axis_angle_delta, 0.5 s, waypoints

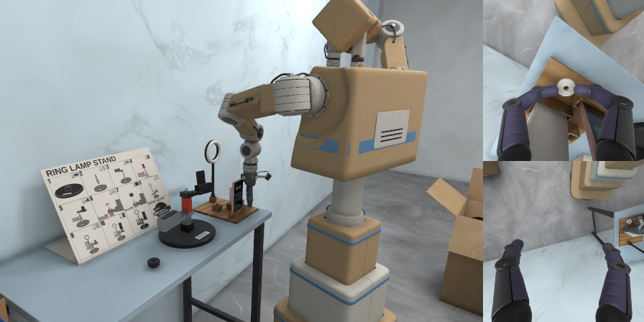R 352 -339 449, 1 1 -100, 0 100 1, 126, tips 0 -74 146, 0 74 147. L 392 93 31, 0 0 -100, -80 60 0, 22, tips 0 23 130, 0 -15 130. Base. Camera -589 962 555, 74 -62 -25, -64 -77 3

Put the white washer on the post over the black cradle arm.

right position: 0.0 0.0 0.0; rotation: -0.90 -0.44 -0.01 0.1
left position: -0.3 3.0 15.2; rotation: 0.17 0.98 0.07 0.2; gripper: 0.7; thumb: 0.0 -0.3 -0.2; index: 0.0 0.4 -0.2
base: 0.0 0.0 0.0
